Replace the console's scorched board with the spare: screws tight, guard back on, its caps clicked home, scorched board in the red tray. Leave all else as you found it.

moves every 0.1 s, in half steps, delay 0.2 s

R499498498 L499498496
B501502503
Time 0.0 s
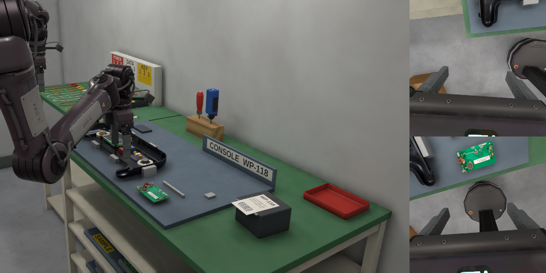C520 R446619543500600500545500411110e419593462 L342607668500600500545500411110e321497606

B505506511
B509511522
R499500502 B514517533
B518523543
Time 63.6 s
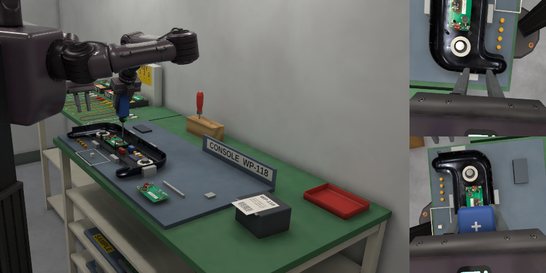C520 R423620662474591533579500561042e487547581 L379635688521594473421500439031e303543668

R497480497
R491480505
R482480516
R466488539
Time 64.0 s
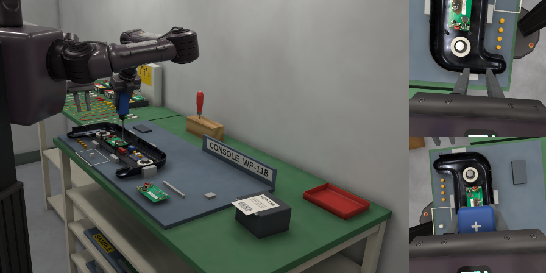C520 R423618662474591534579500561042e487546581 L379635688521594473421500439031e303542668

R451496559e468478578
R451500556e467484574
R463504539e475496553
R481512518e486502529
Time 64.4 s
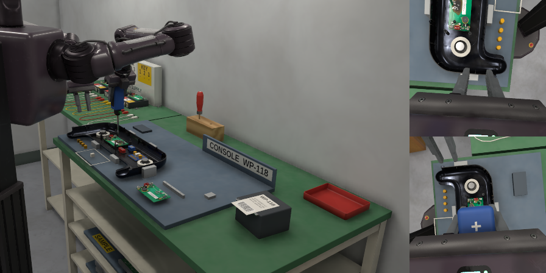C520 R415616672474591533579500561042e482543592 L379635688521594473421500439031e303542668

R496514501e495508513
R502508496e498504504
hold
hold
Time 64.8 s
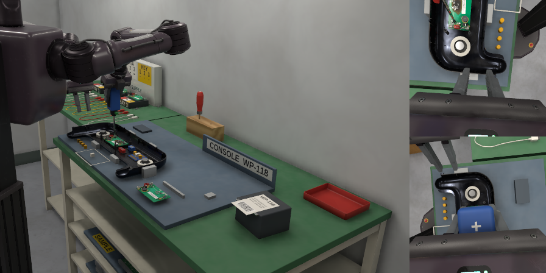C520 R411618676474591533579500561042e479543599 L379635688521594473421500439031e303542668

hold
R497498497
hold
hold
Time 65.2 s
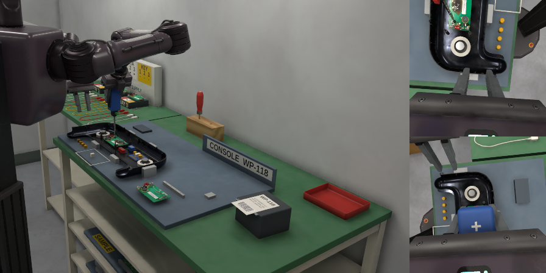C520 R412619676474591533579500561042e479543599 L379635688521594473421500439031e303542668

hold
hold
R499498499
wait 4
R497500497
R499504499
R499508499
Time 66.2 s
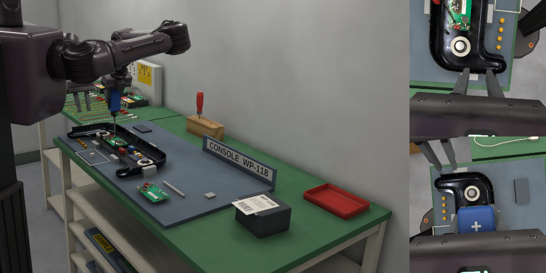C520 R412619676474591533579500561042e479543599 L379635688521594473421500439031e303542668

R499514499
R497518497
R497518497
R499518499
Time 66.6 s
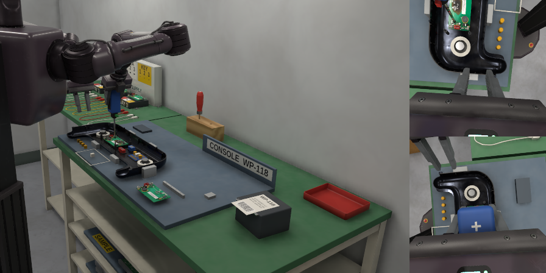C520 R412621676474591533579500561042e479544599 L379635688521594473421500439031e303542668

hold
hold
R499518499501498501500
hold
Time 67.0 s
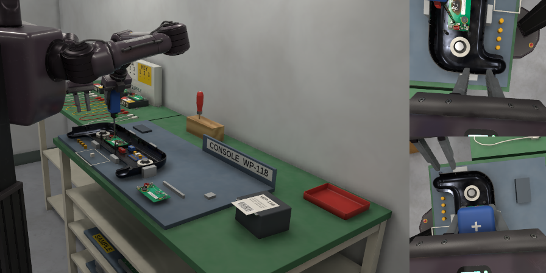C520 R412621676475591533580500561042e479544600 L379635687521594473421500439031e304543668

hold
R499518499
hold
hold
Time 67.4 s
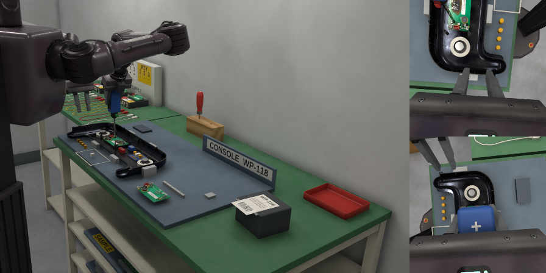C520 R412621676474591533579500561042e479544600 L379635687521594473421500439031e304543668

R497518497
hold
hold
R499516499
